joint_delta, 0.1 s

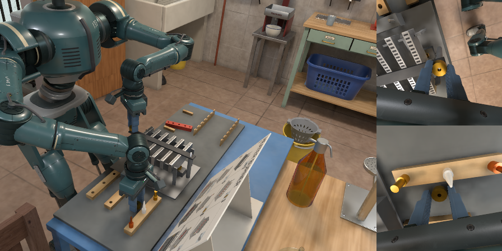R joints 83 40 -103 83 -93 72 -140, 516 -227 29, 0 0 -100, 8 -100 0, 30. L joints 84 11 -88 105 -96 92 154, 355 -32 134, 0 0 -100, -86 51 0, 23. Torso joints 389. Base. Camera 901 -760 759, -35 75 -56, 87 48 10

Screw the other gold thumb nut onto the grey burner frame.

R500500500499501500499470 L498500498499498498499477 B500500500
